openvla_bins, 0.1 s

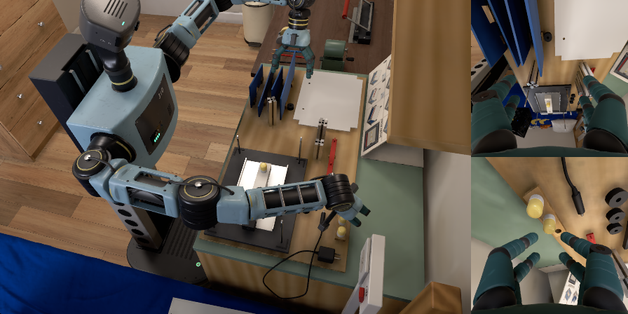R 312 144 1009, 39 30 87, -69 -53 49, 32, tips 18 -24 131, 19 24 131, -19 23 131, -19 -24 131. L 185 -284 1189, -4 84 54, 93 22 -28, 100, tips 19 58 131, 19 -58 131, -19 -58 131, -19 58 131. Base. Camera 1793, -9 -60 -79

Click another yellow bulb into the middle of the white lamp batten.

129 131 133 128 128 128 74 128 128 128 128 128 128 128 128 128 128 128 128 128 128 128 128 128 128 227 128 128 128 128 128 128 128 128 128 128 128 128 128 128 128
